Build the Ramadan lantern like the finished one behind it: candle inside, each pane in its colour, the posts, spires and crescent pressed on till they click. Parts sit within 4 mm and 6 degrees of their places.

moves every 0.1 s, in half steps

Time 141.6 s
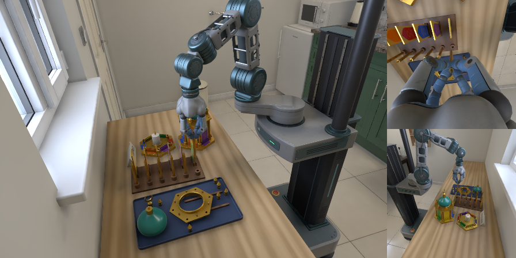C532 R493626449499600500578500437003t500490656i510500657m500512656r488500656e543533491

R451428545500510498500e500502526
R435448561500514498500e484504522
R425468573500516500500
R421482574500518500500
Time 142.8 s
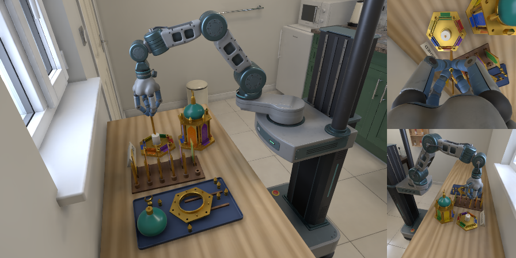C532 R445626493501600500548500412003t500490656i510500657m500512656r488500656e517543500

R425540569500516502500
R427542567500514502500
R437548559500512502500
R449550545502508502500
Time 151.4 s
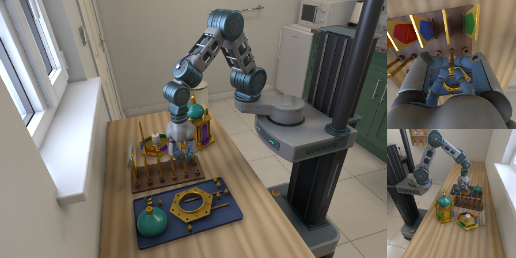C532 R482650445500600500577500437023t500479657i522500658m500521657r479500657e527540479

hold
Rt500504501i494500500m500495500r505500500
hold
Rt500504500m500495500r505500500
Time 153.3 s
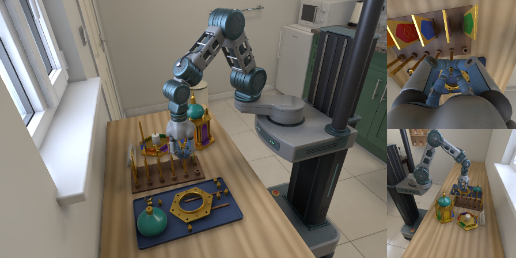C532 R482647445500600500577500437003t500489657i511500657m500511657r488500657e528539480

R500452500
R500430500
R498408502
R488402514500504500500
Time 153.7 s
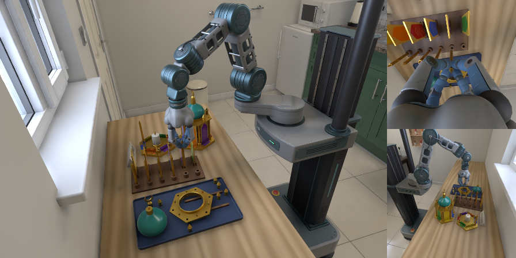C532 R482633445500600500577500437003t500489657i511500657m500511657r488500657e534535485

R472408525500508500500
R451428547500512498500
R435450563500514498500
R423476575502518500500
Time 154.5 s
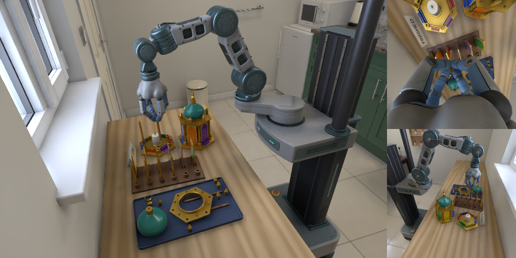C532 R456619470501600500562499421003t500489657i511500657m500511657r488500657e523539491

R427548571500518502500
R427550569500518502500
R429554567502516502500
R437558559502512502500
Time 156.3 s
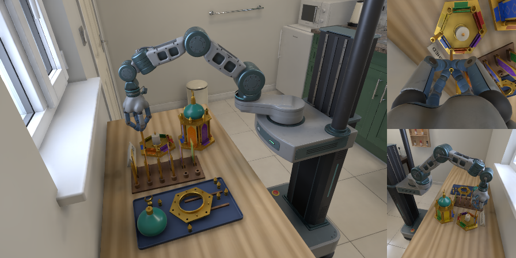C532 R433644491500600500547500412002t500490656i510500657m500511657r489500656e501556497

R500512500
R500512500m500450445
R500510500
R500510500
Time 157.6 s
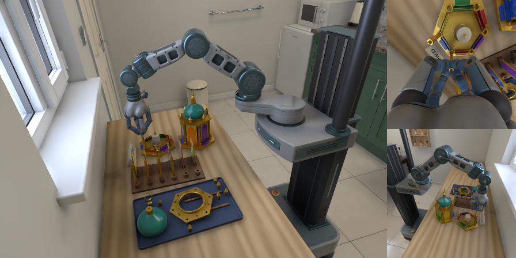C532 R433648491500600500547500412002t500490656i510500657m500511657r489500656e500558497

R500520500
R500522500
R500524500t500536469i450500445m500451446
R498502500
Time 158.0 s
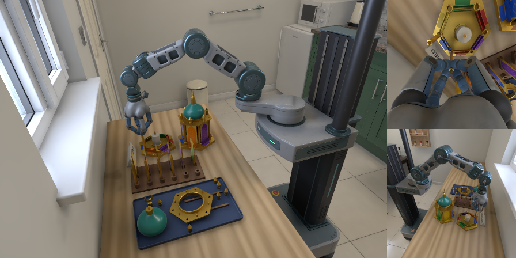C532 R433649491499600500547500412002t500490656i510500657m500511656r489500656e500558497

hold
hold
hold
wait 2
R500500500
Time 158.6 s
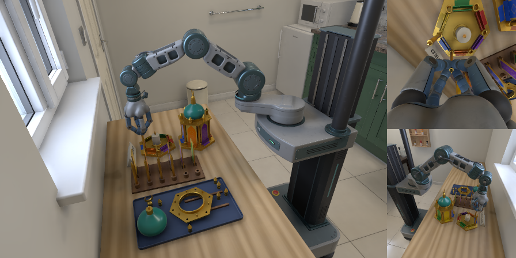C532 R433649491500600500547500412002t500490656i510500657m500511657r489500656e500558497

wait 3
Rt500525482i462500468m500462469r537500469
Rt500506496i490500494m500490494r510500494
Rt500498500i502500500m500502500r498500500
Rt500497500i504500500m500504500r497500500
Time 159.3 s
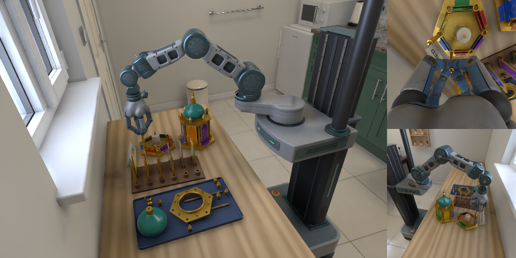C532 R433648491500600500547500412006t500487656i512500657m500513657r487500657e500558497

Rt500494500i508500500m500507500r494500500
Rt500492500i509500500m500508500r492500500
Rt500493501r493500501
Rt500496501i504500500r496500501
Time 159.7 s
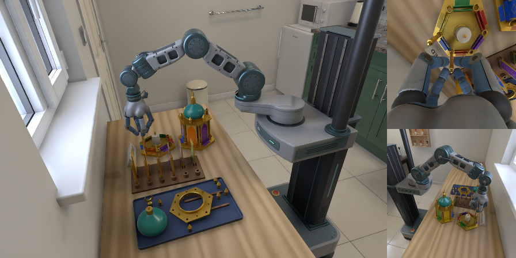C532 R433649491500600500547500412022t500480657i521500657m500520657r480500657e500558497

R500492500i501500500
R500468498
R502446494500498500500
R510444486
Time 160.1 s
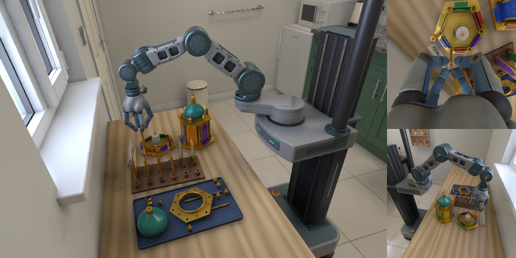C532 R433641491500600500548500412023t500479657i521500657m500521657r479500657e502556497

R523456470500494500500
R541474443500490500500
R557488423500484500500
R566494411500480498500
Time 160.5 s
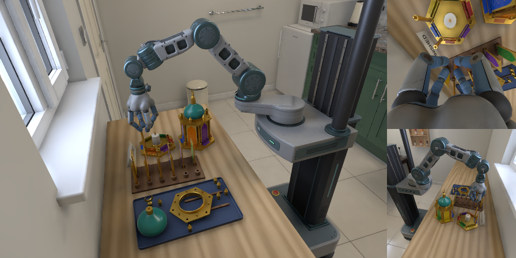C532 R443636478499600500555500417023t500479657i521500657m500521657r479500657e509548492

R566494409500478498500
R566494409500476498500
R568494409500474500500
R568496409500476500500
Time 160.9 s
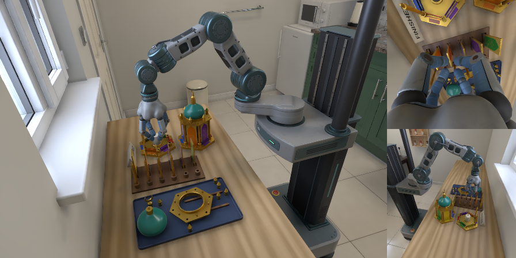C532 R458635459499600500569501428023t500479657i521500657m500521657r479500657e518542485

R566500411500480498500
R560508417500484498500
R549518433500488498500
R531528459
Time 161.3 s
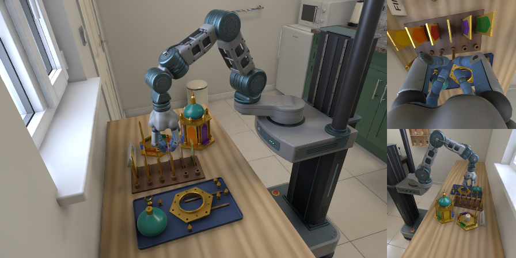C532 R470637443500600501577501436023t500479657i521500657m500521657r479500657e524540478

R514530482
R502520496498500500500
R500510500
R500504502
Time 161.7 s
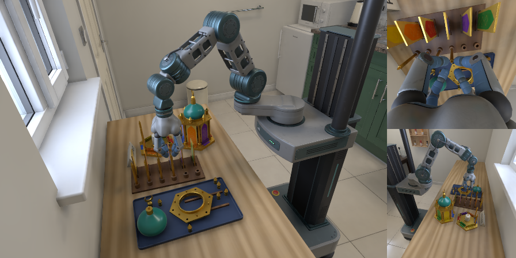C532 R470641442500600500577500436023t500479657i521500657m500521657r479500657e523541476

hold
hold
R500500500
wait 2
R500516500
R500534500
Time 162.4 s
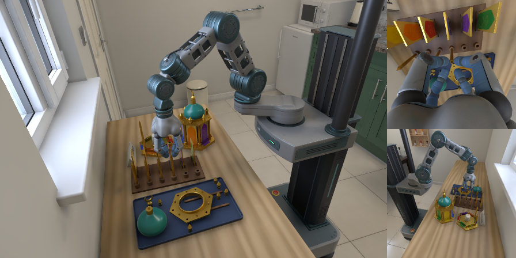C532 R470643442500600500577500436023t500479657i521500657m500521657r479500657e522541476

R500540500
R500534500
R500520502
hold
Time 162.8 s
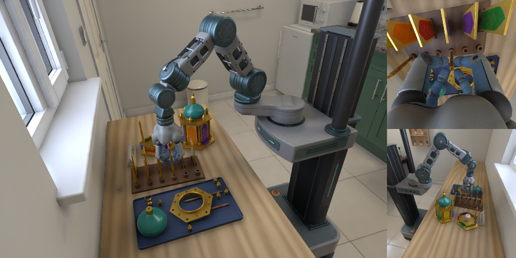C532 R470650442500600500577500436023t500479657i521500657m500521657r479500657e520543474

hold
Rt500504500i496500500m500496500r505500500
hold
Rt500504500i496500500r505500500
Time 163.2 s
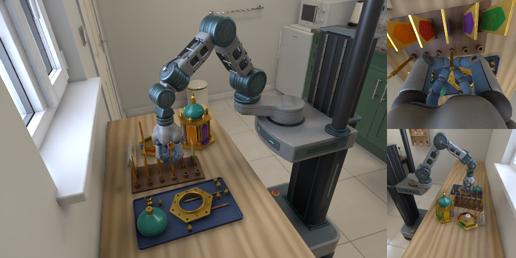C532 R470650442500600500577500436017t500482657i518500657m500518657r483500657e520543475

Rt500504500i496500500m500496500r505500500
Rt500504500i496500500m500496500r505500500
Rt500504500i496500500m500496500r505500500
Rt500505500i496500500m500496500r505500500
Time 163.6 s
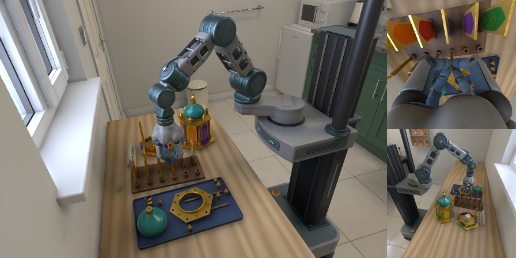C532 R470650442500600500577500436009t500486657i515500657m500514657r487500658e520543475

Rt500505500i495500500m500496500r505500500
Rt500499500i501500500m500496500r500500499
Rt500506496i489500494m500490494r512500493
Rt500514491i479500486m500480487r522500485
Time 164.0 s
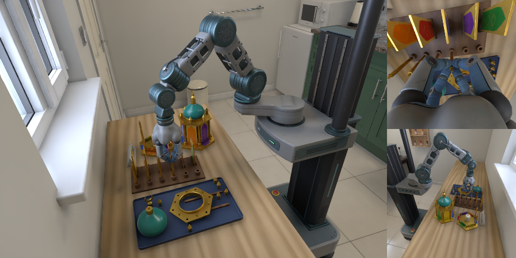C532 R470650442500600500577500436006t500488657i513500657m500512657r489500657e520543475

Rt500520487i471500480m500473480r530500479
Rt500519489i472500481m500474482
Rt500518489r528500481
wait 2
R500488500
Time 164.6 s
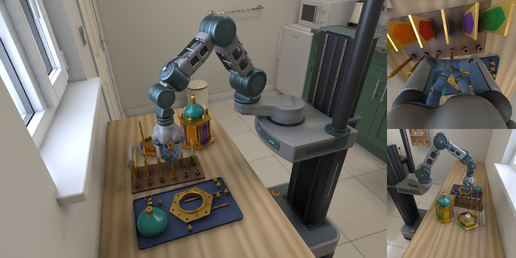C532 R470650442500600500577500436003t500489656i512500656m500511656r490500657e520543475

R500476500
R502464500
R500456500
R500436500
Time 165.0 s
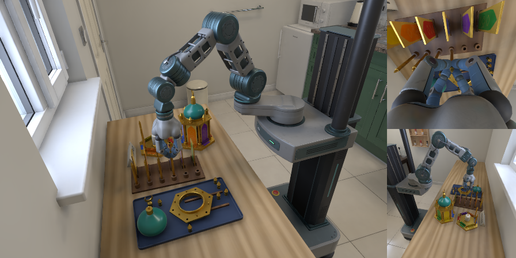C532 R470643442500600500577500436003t500489656i512500656m500511656r490500657e522541476

R498416502
R496406514500504500500
R489410530500508500500
R479426556500512498500
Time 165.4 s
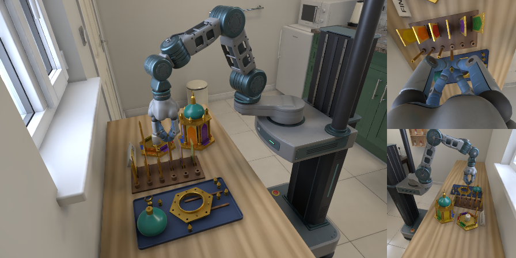C532 R469624445499600500575500434003t500489656i512500656m500511656r490500657e528537481

R470446579500516498500
R464466593500518500500e495502544
R464478597502520500500
R464492599502522500500
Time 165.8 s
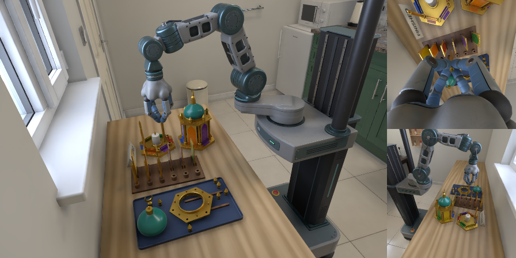C532 R462615463500600500566500424003t500489656i512500656m500511656r490500657e528537490

R462504597500522500500
R462516599500522500500
R464524599500524500500
R464528595500524500500
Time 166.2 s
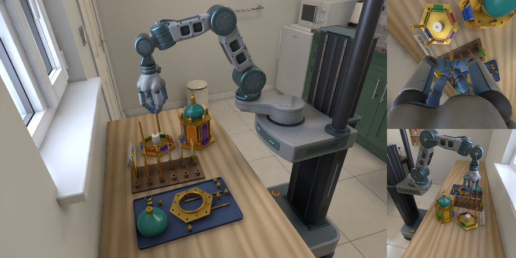C532 R454618484500600500552500414003t500489656i512500656m500511656r490500657e523539497

R464530595502522500500
R464532595502520502500
R464534595500520502500
R466538591500518500500
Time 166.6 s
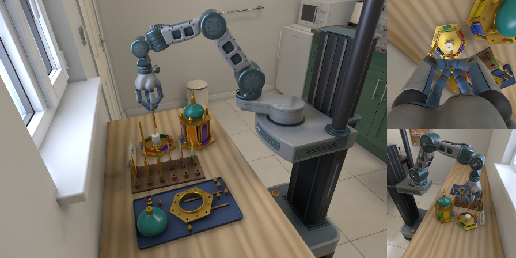C532 R446625505500600500538500407003t500489656i512500656m500511656r490500657e516544505

R468546585500516500500
R475558566502510502500
R483562546502506502500
R492552522
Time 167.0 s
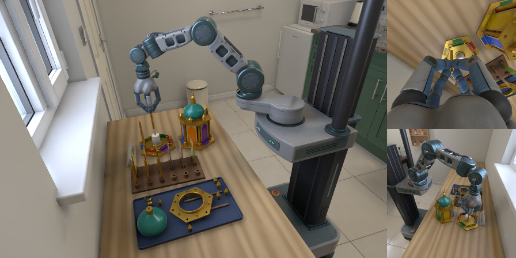C532 R440636519501600500530500405003t500489656i512500656m500511656r490500657e509551511

R498536508
R500520500
R500512498
hold
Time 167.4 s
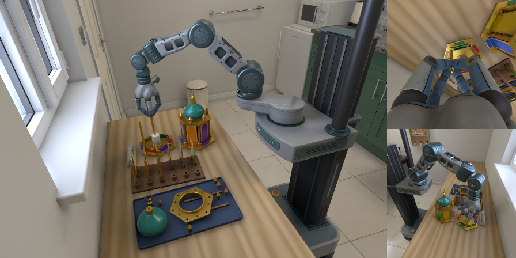C532 R440642520500600500529500404003t500489656i512500656m500511656r490500657e507552512

hold
hold
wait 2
R502502500t500527481i460499466m500462467r540499466
R502506502t500535471i451499449m500452450r549499449
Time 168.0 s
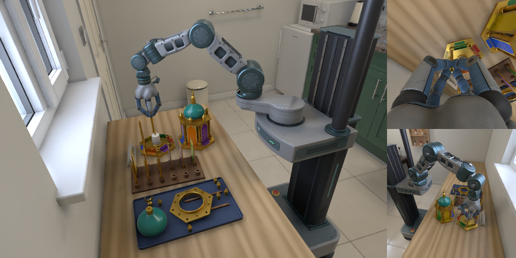C532 R440642520500600500530500404003t500489656i512500656m500511656r490500657e507552512

R500510502t500536470i450499447m500452448r550499447
R500512502i451499447m500452448
R500510500i451499447
R500510500i451499447r549499447
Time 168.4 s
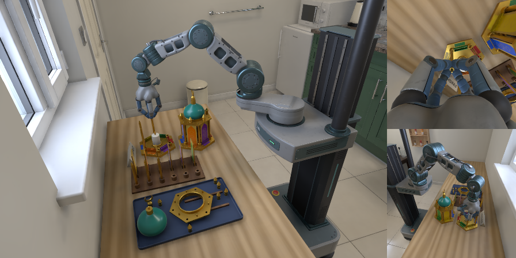C532 R440645521500600500529500404002t500490656i512500656m500511656r491500656e507553512

R500512500
R500512500
R500510500
R500510500
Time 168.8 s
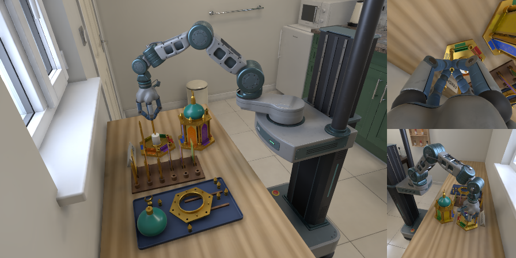C532 R440647521500600500530500404002t500490656i512500656m500511656r491500656e506554512

R500510500
R500508500
R500506500
R500510500
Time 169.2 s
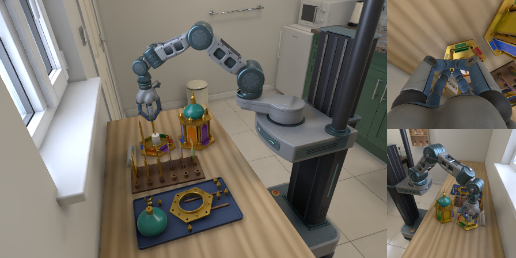C532 R440648521500600500530500404002t500490656i512500656m500511656r491500656e506554512

R500512500
R500514498
R500516498
R500518498
R500522498
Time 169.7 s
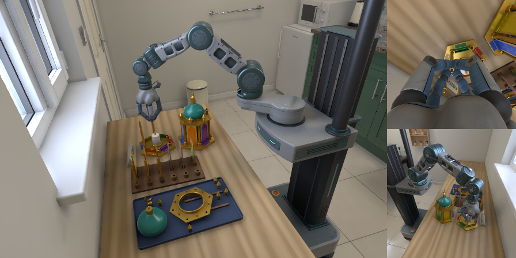C532 R440649521499600500529500404002t500490656i512500656m500511656r491500656e505554512

R500524498t500535470r549500446
R498502500
hold
hold
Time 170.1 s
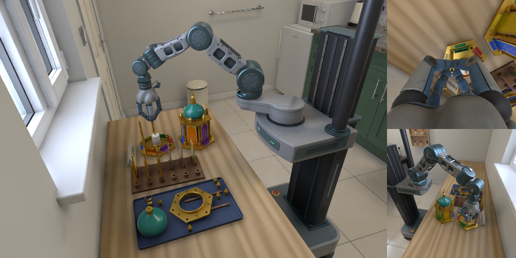C532 R440649521500600500529500404002t500490655i512500656m500511656r491500656e506554512

hold
hold
hold
R500500500
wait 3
Rt500527480i461500466m500462467r540500465
Rt500508495i487500492m500487492r513500492
Rt500499500i501500500m500501500r499500500
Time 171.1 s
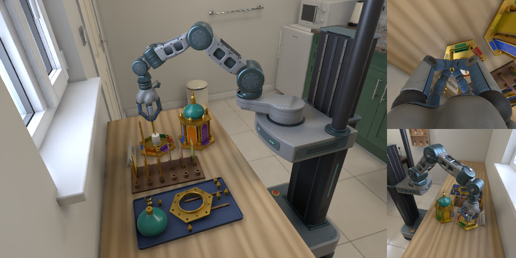C532 R440648521500600500530500404004t500489656i513500656m500512656r490500657e506554512

Rt500496500i503500500m500504500r496500500
Rt500494500i505500500m500506500r493500500
Rt500492500i507500500m500508500r490500500
Rt500494501i507500500m500506501
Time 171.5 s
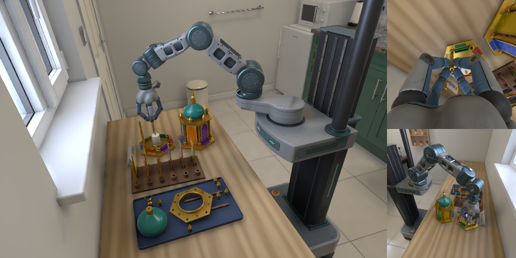C532 R440649521500600500530500404018t500482656i518500657m500518656r482500657e506554512

Ri504500500r495500500
R500494500i501500501
R500472500t500499501i500500501r500500501
R502448496
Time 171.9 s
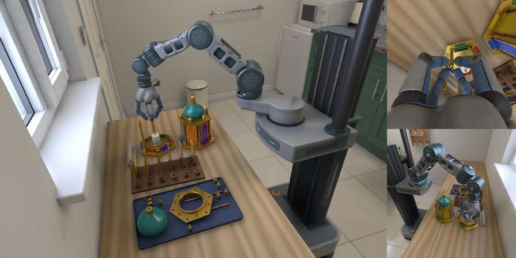C532 R440645521500600500530500404022t500479657i521500657m500520657r479500657e506553512

R504444484500498500500
R507454468500496500500
R511472438500490500500
R518488412500486500500
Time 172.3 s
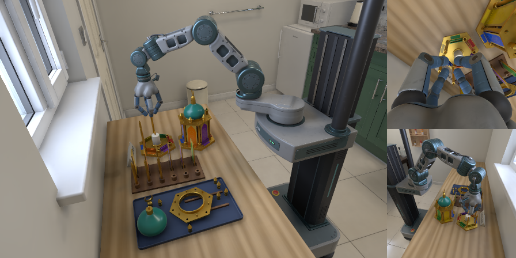C532 R442636511499600500534500406023t500479658i521500658m500520657r479500658e510549508

R522494396500482498500
R522496392500478498500
R522496390498474500500
R524496390498474500500
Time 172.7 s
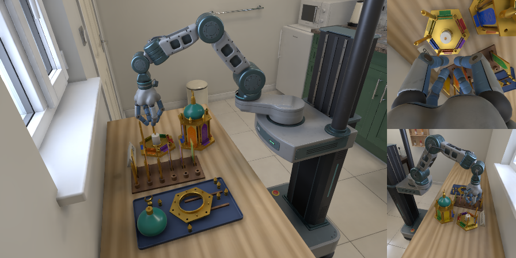C532 R447635488500600500550500413023t500479658i521500658m500520657r479500658e514545498

R524496392500474500500
R522496390500474500500
R522498390500474498500
R522498392500474498500
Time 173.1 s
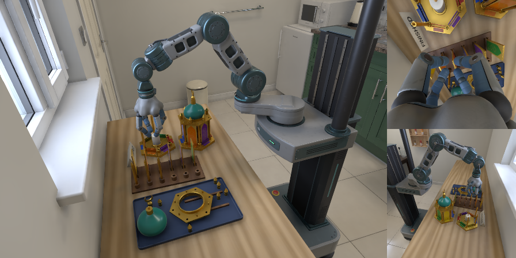C532 R452635465500600500565500424023t500479658i521500658m500520657r479500658e516543487

R522496392500478500500
R522498394498480500500
R520510402498484500500
R516522420500490500500
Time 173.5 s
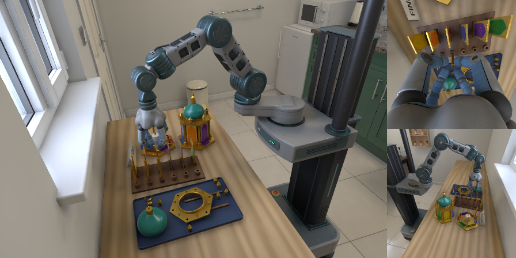C532 R457636443500600500575500434023t500479658i521500658m500520657r479500658e516544476

R511528450500494500500
R506528478
R502522496
R500512500
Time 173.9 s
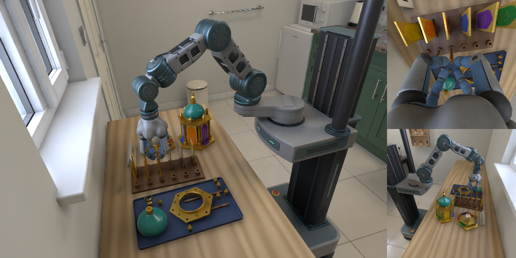C532 R458641439500600500576500435023t500479658i521500658m500520657r479500658e515546471

hold
hold
hold
hold
hold
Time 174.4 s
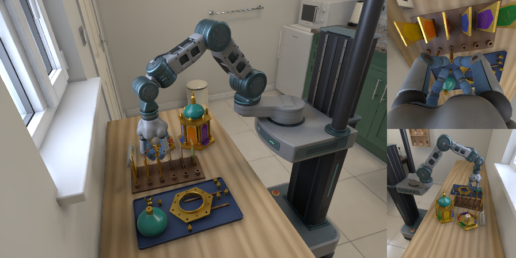C532 R458641439500600500576500435023t500479658i521500658m500520657r479500658e515546471

R498518502
R498534502
R500540502
R500534502
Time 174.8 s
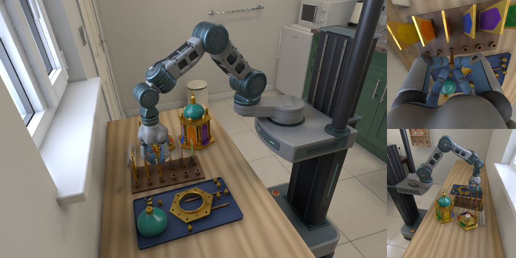C532 R458648439500600500576500435023t500479658i521500658m500520657r479500658e513547471

R500522502
R500508500
hold
Rt500505500i495500500m500496501r506500500
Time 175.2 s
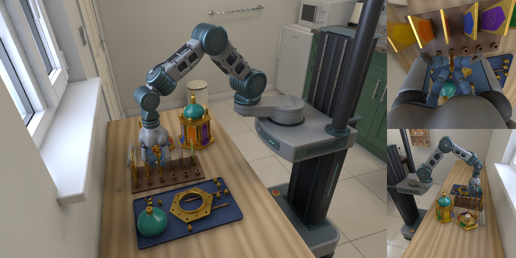C532 R458650439500600500576500435023t500479658i521500658m500520657r479500658e512548470

hold
Rt500505500i495500500m500496500r506500499
Rt500505500i495500500m500494500r506500500
Rt500505500i495500500m500494500r506500500
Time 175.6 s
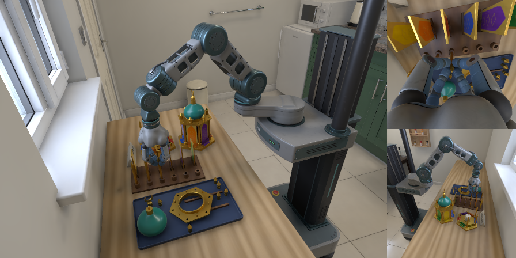C532 R458650439500600500576500435011t500485658i515500658m500515658r486500658e512548470

Rt500505500i495500500r505500500
Rt500506500i499500500m500494500
Rt500505497i493500496m500493496r508500496
Rt500511492i481500488m500481488r519500488
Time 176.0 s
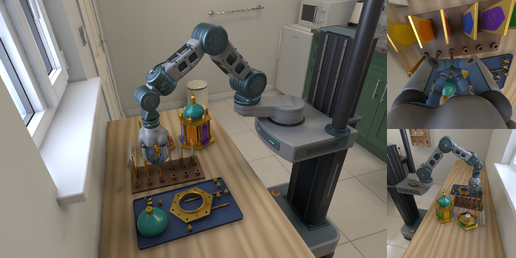C532 R458650439500600500576500435006t500488658i513500658m500513659r488500658e512548470

Rt500518487i472500481m500472480r529500480
Rt500519487i471500480m500471479r529500479
Rt500518489i472500481m500472480r528500480
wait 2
R500488500
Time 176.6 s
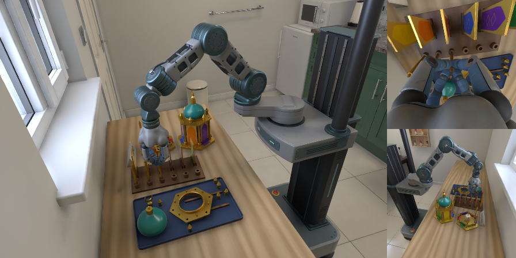C532 R458650439500600500576500435003t500489656i512500657m500511657r490500657e512548470

R500474500
R500464500
R500458500
R500440500
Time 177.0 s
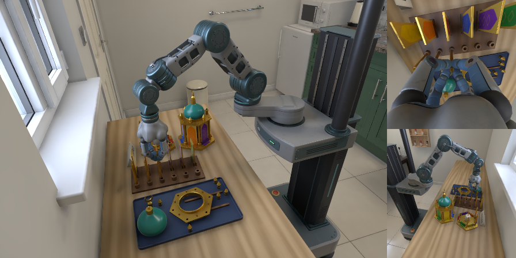C532 R458643439500600500576500435003t500489656i512500657m500511657r490500657e514546471

R500418502
R500404504500502500500
R500402512500504500500
R495416532500508500500
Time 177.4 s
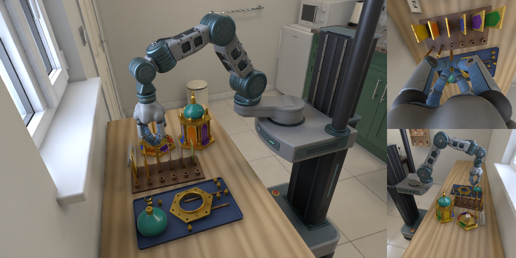C532 R458624440499600500575500434003t500489656i512500657m500511657r490500657e520541474

R489438556500512498500e507494536
R484468582500516498500
R482492598500520498500
R484506602500522500500
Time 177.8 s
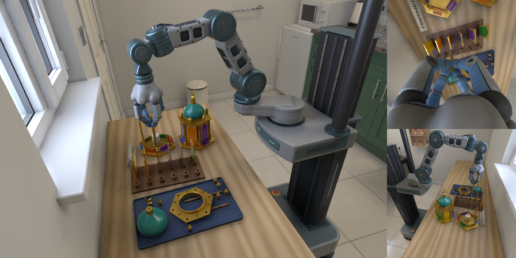C532 R455615456500600500567500426003t500489656i512500657m500511657r490500657e521540483

R482514602502522500500
R482524602502522500500
R484536596500520500500
R486554582500516500500
